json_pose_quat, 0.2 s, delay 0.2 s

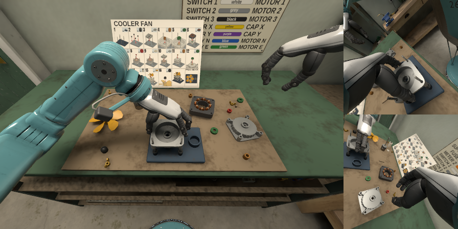R 494 -288 202, 0 0 -100, 71 70 0, 30, tips 15 24 124, 23 69 125, 6 69 125. L 411 14 91, -2 0 -100, 0 100 0, 91, tips 15 5 124, 24 -101 126, 6 -101 125. Base. Head 0 48. Camera 200 0 399, 67 0 -74, 0 -100 0
{"right": {"position": [0.494, -0.288, 0.202], "rotation": [0.001, -0.386, -0.923, -0.001], "gripper": 0.030, "thumb": [0.015, 0.024, 0.124], "index": [0.023, 0.069, 0.125], "middle": [0.006, 0.069, 0.125]}, "left": {"position": [0.411, 0.014, 0.091], "rotation": [0.012, 0.002, -1.000, 0.001], "gripper": 0.091, "thumb": [0.015, 0.005, 0.124], "index": [0.024, -0.101, 0.126], "middle": [0.006, -0.101, 0.125]}, "base": [0.000, 0.000, 0.000], "head": [0.000, 0.838]}

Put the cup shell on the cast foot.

{"right": {"middle": [0.006, 0.070, 0.125]}, "left": {"position": [0.412, 0.014, 0.066], "gripper": 0.076, "thumb": [0.017, -0.023, 0.125], "index": [0.022, -0.086, 0.129], "middle": [0.006, -0.085, 0.125]}}
